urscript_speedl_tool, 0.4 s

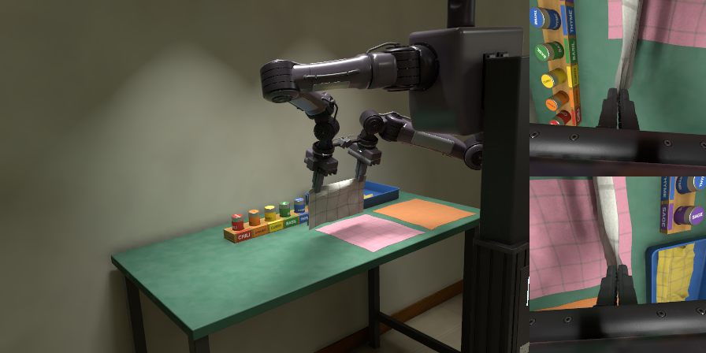R 303 411 1636, -16 96 24, -52 -29 80, 2. L 143 411 1531, -16 96 24, 53 29 -80, 2. Base. Camera 1412, -1 23 97, 100 6 0

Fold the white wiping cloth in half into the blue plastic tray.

speedl(in_tool([-0.002, 0.000, 0.000, 0.00, 0.00, 0.00]), a=5) # right
rq_move(255) # right
speedl(in_tool([0.002, 0.000, 0.000, 0.00, 0.00, 0.00]), a=5) # left
rq_move(254) # left
set_base([0.011, -0.163, -0.004])
